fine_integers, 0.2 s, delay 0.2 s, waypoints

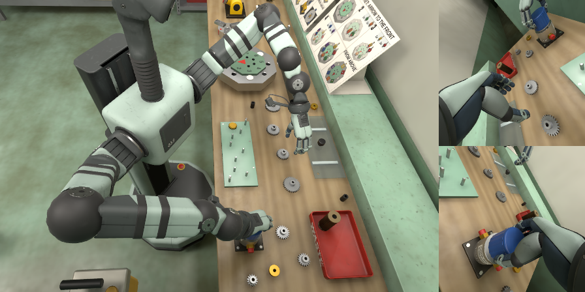R 483 -116 104, -1 0 -100, 56 83 0, 54, tips 13 6 104, 18 72 105, 3 73 105, -10 68 102. L 466 184 151, -1 -1 -100, -78 63 0, 56, tips 12 -5 104, 17 -73 105, 3 -74 105, -10 -74 102. Base. Camera 504 -369 845, -28 49 -83, 84 54 4
48326,-11613,10365,-9197,-29981,35,5388,1318,579,10439,1763,7165,10523,343,7288,10503,-1048,6809,10232,46604,18383,15061,13531,-28228,13,5602,1250,-489,10411,1747,-7331,10542,317,-7371,10540,-1043,-7413,10249,0,0,0

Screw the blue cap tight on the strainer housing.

48575,-11666,10193,-21912,-22464,77,3739,1484,2915,10133,1666,5778,10427,343,6388,10403,-1072,6518,10137,46635,18440,15043,13433,-28315,-19,5636,1252,-461,10410,1744,-7349,10542,321,-7389,10542,-1039,-7432,10249,58,3,1
